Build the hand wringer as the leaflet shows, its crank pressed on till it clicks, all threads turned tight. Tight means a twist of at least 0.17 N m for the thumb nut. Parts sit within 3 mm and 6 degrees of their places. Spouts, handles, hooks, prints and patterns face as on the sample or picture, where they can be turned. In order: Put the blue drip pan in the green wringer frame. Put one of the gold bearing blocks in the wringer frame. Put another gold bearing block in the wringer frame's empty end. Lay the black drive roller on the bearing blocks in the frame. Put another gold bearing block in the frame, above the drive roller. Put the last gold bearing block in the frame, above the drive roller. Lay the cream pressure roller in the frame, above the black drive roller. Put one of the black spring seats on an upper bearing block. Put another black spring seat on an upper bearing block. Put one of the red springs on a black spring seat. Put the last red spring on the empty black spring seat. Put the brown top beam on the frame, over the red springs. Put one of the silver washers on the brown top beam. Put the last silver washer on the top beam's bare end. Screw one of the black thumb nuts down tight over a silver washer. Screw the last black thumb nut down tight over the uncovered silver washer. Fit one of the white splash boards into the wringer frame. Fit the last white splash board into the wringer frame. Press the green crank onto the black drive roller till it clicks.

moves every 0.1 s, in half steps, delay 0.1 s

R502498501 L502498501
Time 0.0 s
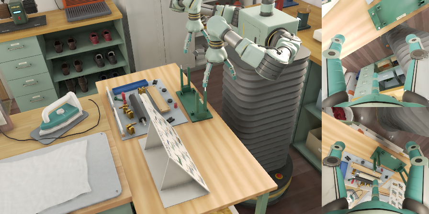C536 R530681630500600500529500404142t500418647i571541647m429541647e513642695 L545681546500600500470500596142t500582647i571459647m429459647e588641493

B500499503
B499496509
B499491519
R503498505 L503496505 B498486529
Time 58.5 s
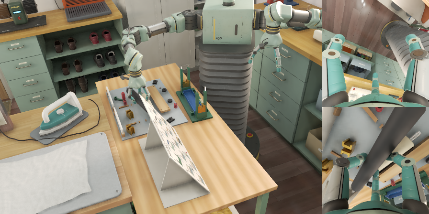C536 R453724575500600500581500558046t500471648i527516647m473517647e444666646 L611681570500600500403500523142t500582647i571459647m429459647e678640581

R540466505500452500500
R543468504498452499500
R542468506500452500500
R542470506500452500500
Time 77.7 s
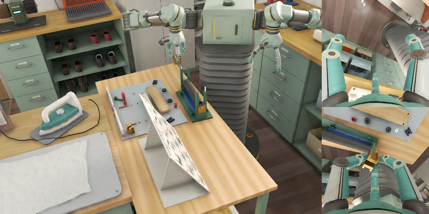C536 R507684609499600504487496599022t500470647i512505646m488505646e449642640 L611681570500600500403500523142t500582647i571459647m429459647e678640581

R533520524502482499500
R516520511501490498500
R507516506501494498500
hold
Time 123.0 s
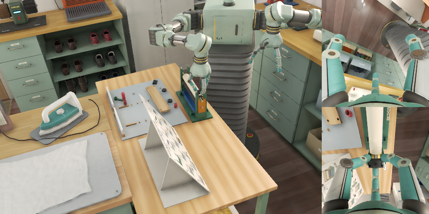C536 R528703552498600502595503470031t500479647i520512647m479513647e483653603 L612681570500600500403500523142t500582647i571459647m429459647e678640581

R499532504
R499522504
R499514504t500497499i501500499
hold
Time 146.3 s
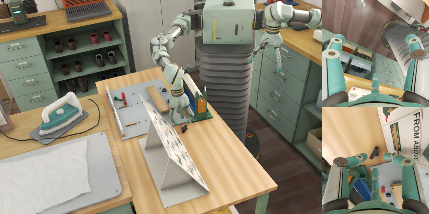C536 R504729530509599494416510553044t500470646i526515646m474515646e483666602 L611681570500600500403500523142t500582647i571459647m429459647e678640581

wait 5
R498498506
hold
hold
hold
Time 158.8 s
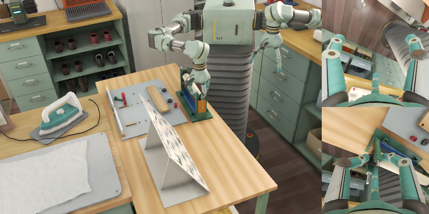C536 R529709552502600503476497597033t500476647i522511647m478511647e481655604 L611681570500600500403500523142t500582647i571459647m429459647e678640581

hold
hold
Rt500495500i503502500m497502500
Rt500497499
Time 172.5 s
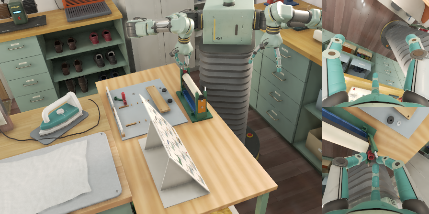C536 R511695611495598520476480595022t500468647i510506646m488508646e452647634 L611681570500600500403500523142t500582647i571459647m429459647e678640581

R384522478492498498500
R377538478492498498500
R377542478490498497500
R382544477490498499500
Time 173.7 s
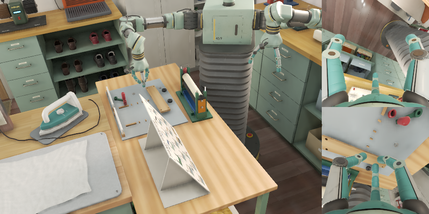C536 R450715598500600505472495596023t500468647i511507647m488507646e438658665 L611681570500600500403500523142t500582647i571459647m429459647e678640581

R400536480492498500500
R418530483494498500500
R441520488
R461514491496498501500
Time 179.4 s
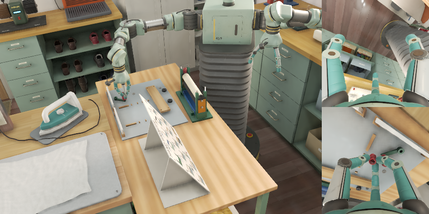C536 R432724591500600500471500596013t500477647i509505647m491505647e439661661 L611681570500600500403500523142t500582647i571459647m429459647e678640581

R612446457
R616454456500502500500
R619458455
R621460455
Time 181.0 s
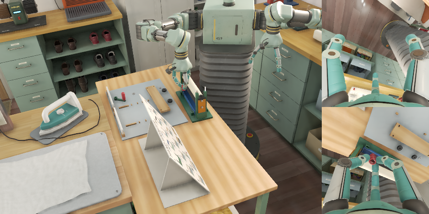C536 R513696558500600500474500597013t500477647i509505647m491505647e470646613 L611681570500600500403500523142t500582647i571459647m429459647e678640581

R586470468
R562478478
R546484486498500499500
R527488493
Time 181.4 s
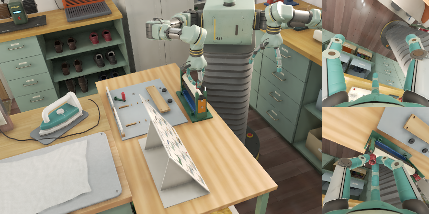C536 R526692553500600501475499597013t500477647i509505647m491505647e481643606 L612681570500600500403500523142t500582647i571459647m429459647e678640581

R516492496
hold
R502496501
hold
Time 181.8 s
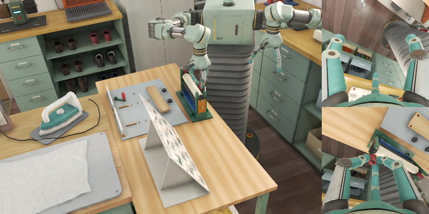C536 R529691552500600500475500597013t500477647i509505647m491505647e483643605 L611681570500600500403500523142t500582647i571459647m429459647e678640581

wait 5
R499498504
R496498505
R495500505
hold
hold
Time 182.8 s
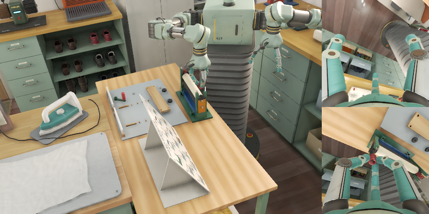C536 R528691552500600500475500597013t500477647i509505647m491505647e482643605 L612681570500600500403500523142t500582647i571459647m429459647e678640581

hold
R499504504
R499510504
R499516504
R499520504
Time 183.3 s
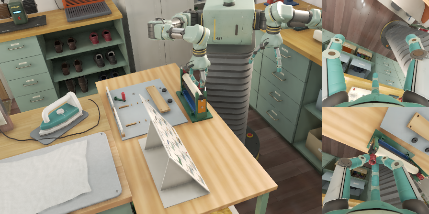C536 R528693552500600500475500597013t500477647i509505647m491505647e482644605 L612681570500600500403500523142t500582647i571459647m429459647e678640581

R499532504
R499542504
R499544504
R499540504
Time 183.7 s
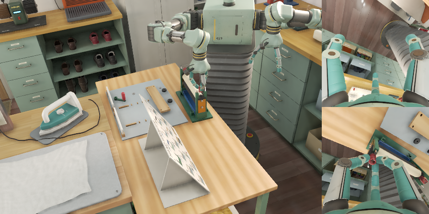C536 R528699552500600500475500597013t500477647i509505647m491505647e481648605 L612681570500600500403500523142t500582647i571459647m429459647e678640581

R499528502
R499516502
R499506504
R499500504
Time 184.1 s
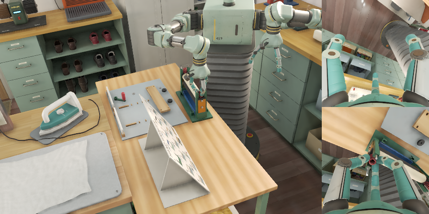C536 R528704552500600500475500597013t500477647i509505647m491505647e481651604 L612681570500600500403500523142t500582647i571459647m429459647e678640581

hold
hold
Rt500498499i502501500m498501500
hold
Rt500497499
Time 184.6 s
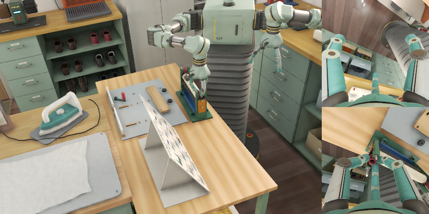C536 R528704552500600500475500597016t500475646i510505646m490505647e481651605 L612681570500600500403500523142t500582647i571459647m429459647e678640581

Rt500497499i502501500m498501500
Rt500495500i502501500m499500500
Rt500496501
Rm500501500
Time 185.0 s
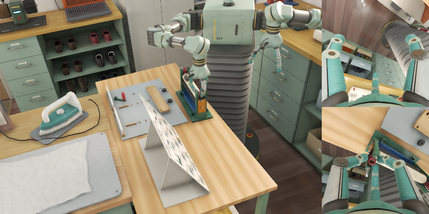C536 R528704552500600500475500597022t500470646i512506646m489506647e481651605 L611681570500600500403500523142t500582647i571459647m429459647e678640581

Rm500501500
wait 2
R499478504i514509500m485509500
R499458504t500492500i522513500m478513500
R499432504500494500500t500483500i527516500m473516500
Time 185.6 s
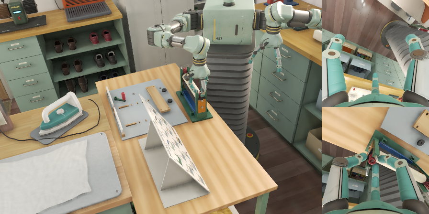C536 R528701552500600500475500597039t500468647i522513647m478513647e481649605 L611681570500600500403500523142t500582647i571459647m429459647e678640581

R493424509500486500500t500478500i525514500m475514500
R476434520500474500500
R457458536500462500500
R441490546498456499500
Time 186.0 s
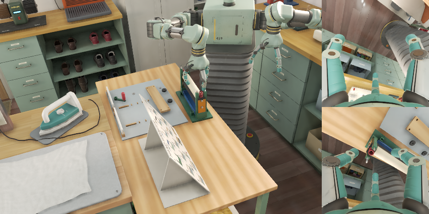C536 R525691555500600500463500593090t500447647i545526647m455526647e479641608 L612681570500600500403500523142t500582647i571459647m429459647e678640581

R436512549498452499500
R436528549498452499500
R438534549500452500500
R441538548500452500500
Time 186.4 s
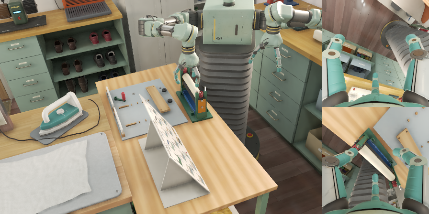C536 R514694563500600499438501578092t500446647i546526647m454527647e468643616 L611681570500600500403500523142t500582647i571459647m429459647e678640581

R441538548500452500500
R441540546500452500500
R441540546500452500500
R441540546499452502500
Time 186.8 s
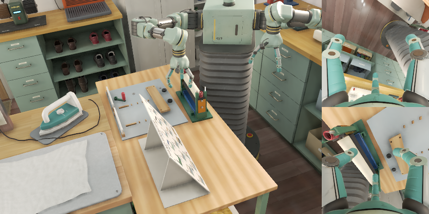C536 R504702570501600499418501557092t500446647i546526647m454527647e458646625 L611681570500600500403500523142t500582647i571459647m429459647e678640581

R441540546498452501500
R441538546498452501500
R441540548498454499500
R443538546500454500500
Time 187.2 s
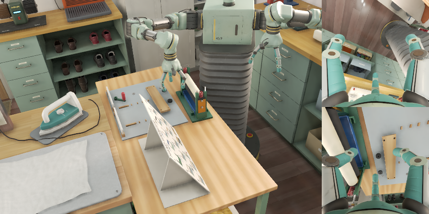C536 R493709578501600498405501531092t500446647i547526647m454527647e450650636 L611681570500600500403500523142t500582647i571459647m429459647e678640581

R443540548499454502500
R443540546499452502500
R441540546499452502500
R441538546499452502500
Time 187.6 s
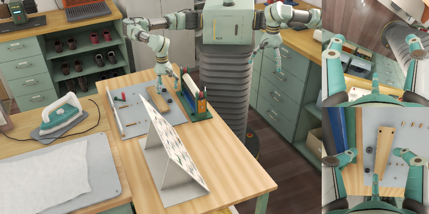C536 R483716586501600498400501503092t500446647i547526647m454527647e444653646 L611681570500600500403500523142t500582647i571459647m429459647e678640581

R444538544498452501500
R451534540498458501500
R459528534500466500500
R470520525500474500500
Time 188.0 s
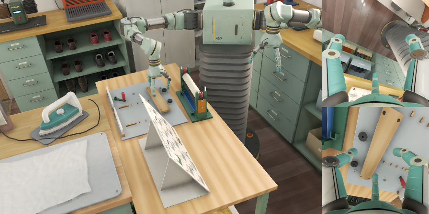C536 R474723592501600497403500477092t500446647i547526647m454527647e440656657 L611681570500600500403500523142t500582647i571459647m429459647e678640581

R478514519500482500500
R486508513499488502500
R493502509499492502500
hold
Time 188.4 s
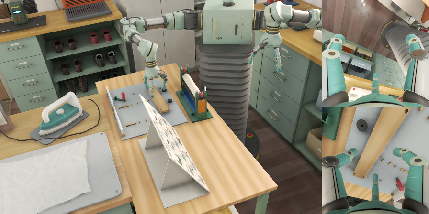C536 R470725595501600497405500468092t500446647i547526647m454527647e439658660 L611681570500600500403500523142t500582647i571459647m429459647e678640581

R501498502
R501498502
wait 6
R504496501
hold
hold
R504512501
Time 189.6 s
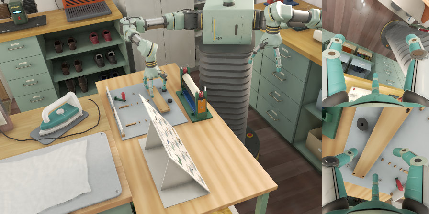C536 R470725595501600497406500467092t500446647i547526647m454527647e439658660 L611681570500600500403500523142t500582647i571459647m429459647e678640581

R502528501
R502544501
R500550500498500499500
R502548501
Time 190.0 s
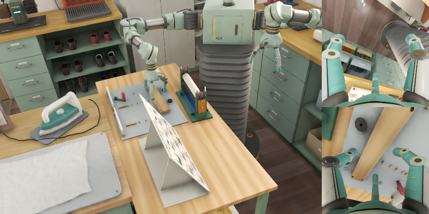C536 R470732595501600497406500467092t500446647i547526647m454527647e439660659 L611681570500600500403500523142t500582647i571459647m429459647e678640581

R501540502
R501526502
R501516502
R502506501
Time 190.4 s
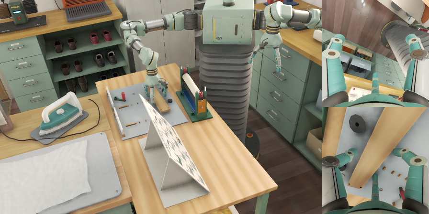C536 R470738595501600496406500467092t500446647i547526647m454527647e439663659 L611681570500600500403500523142t500582647i571459647m429459647e678640581

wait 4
R501496502
hold
hold
Rt500513500i491495500m509495500
hold
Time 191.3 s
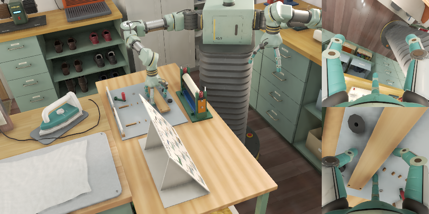C536 R470738595501600496406500467088t500448647i545526647m455526647e439663659 L611681570500600500403500523142t500582647i571459647m429459647e678640581

Rt500512500i491495500m509495500
Rt500506500m505497500
Rt500509499i493495499m508495499
Rt500513498i492494499m509493498
Rt500515497i492493499m508492498
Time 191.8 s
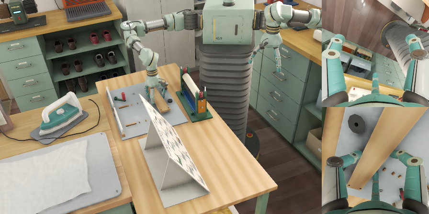C536 R470738595501600496406500467071t500457647i538523647m463523647e439663659 L611681570500600500403500523142t500582647i571459647m429459647e678640581

Rt500516496i492492498m507490498
Ri493490498m505488498
Rt500516496i494488498
hold
hold
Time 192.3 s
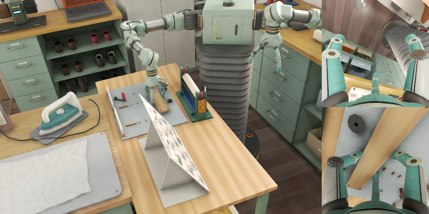C536 R470738595501600496406500467069t500458647i536523647m464522647e439663659 L611681570500600500403500523142t500582647i571459647m429459647e678640581

R501486502
R501472502
R504446501
R506424500
R518398497502502501500
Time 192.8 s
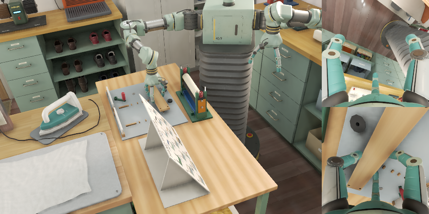C536 R470733595501600496406500467069t500458647i536523647m464522647e439660660 L611681570500600500403500523142t500582647i571459647m429459647e678640581

R529382492502504501500
R552378486502504501500
R570384480502504501500
R591396474502504501500
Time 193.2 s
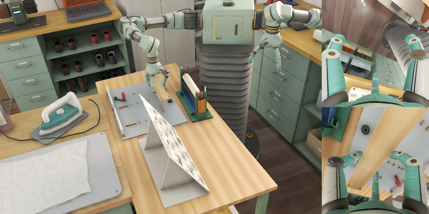C536 R476714593501600497405500469069t500458647i536523647m464522647e441652655 L611681570500600500403500523142t500582647i571459647m429459647e678640581

R602408471502504501500
R609418468502504501500
R611424467502506501500
R614428466502506499500
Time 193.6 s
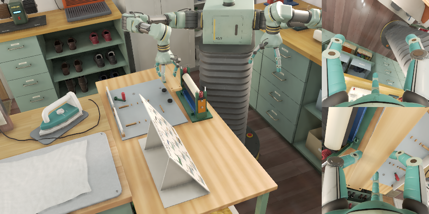C536 R493698588500600498404500471069t500458647i536523647m464522647e449643641 L611681570500600500403500523142t500582647i571459647m429459647e678640581

R616434466502504499500
R606450472502504499500
R590472476
R563498484
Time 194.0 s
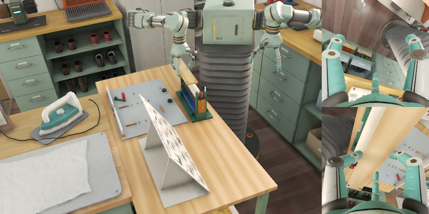C536 R512688582500600500403500474069t500458647i536523647m464522647e460636627 L611681570500600500403500523142t500582647i571459647m429459647e678640581

R538518490500502500500
R516522496
R504516499
R499506502
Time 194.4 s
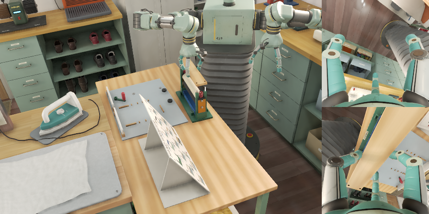C536 R519691579500600500403500475069t500458647i536523647m464522647e463637622 L611681570500600500403500523142t500582647i571459647m429459647e678640581

R499502504
hold
hold
R501498502
hold
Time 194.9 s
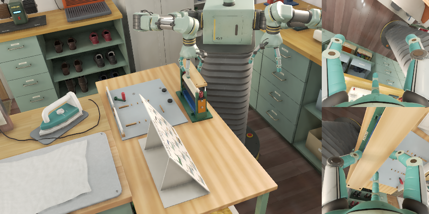C536 R519692579500600500403500475069t500458647i536523647m464522647e463638622 L611681570500600500403500523142t500582647i571459647m429459647e678640581

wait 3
R499498504
hold
hold
R497504503
R497510503
R497516503501498498500
R499518504
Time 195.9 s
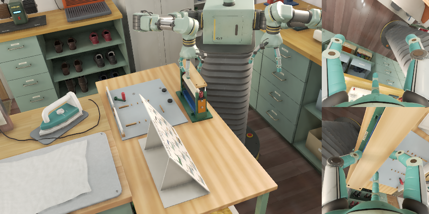C536 R519693580500600500403500475069t500458647i536523647m464522647e463639623 L611681570500600500403500523142t500582647i571459647m429459647e678640581

R499520502
R499522502
R499524502
R499524502
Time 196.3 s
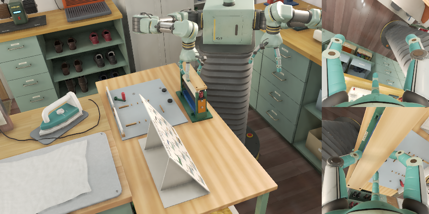C536 R519697580501600500403501474069t500458647i536523647m464522647e462642622 L611681570500600500403500523142t500582647i571459647m429459647e678640581

R499518502
R499512504
R499504504
hold
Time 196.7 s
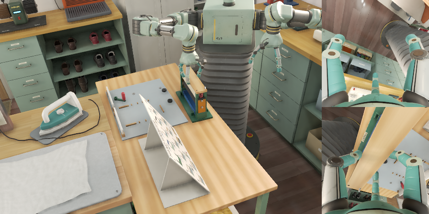C536 R519701580501600500403501474069t500458647i536523647m464522647e462644622 L611681570500600500403500523142t500582647i571459647m429459647e678640581

hold
Rt500493500i509505500m491505500
Rt500484500
Rt500484500i510506500m490505500
R501498502t500485499i509505500m491505500
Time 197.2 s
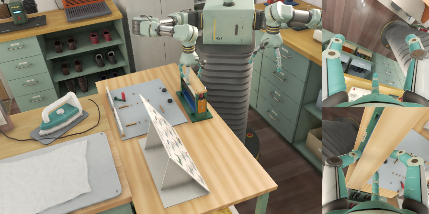C536 R518701580501600500403501474085t500448647i543526647m457525647e462644622 L611681570500600500403500523142t500582647i571459647m429459647e678640581

Rt500497500i504502500m496502500
Rt500503500i501499500m499500500
Rt500506500
hold
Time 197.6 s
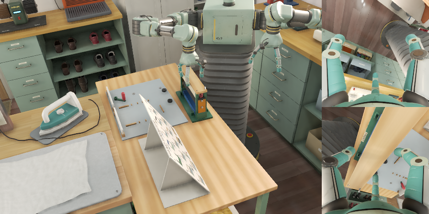C536 R519701580501600500403501474097t500443647i548528647m452528647e462644622 L611681570500600500403500523142t500582647i571459647m429459647e678640581

hold
Rt500499500i501500500m499500500
Rt500492502i507504502m493504502
Rt500485502i515509501m485509501
Rt500480501i520512500m480511500
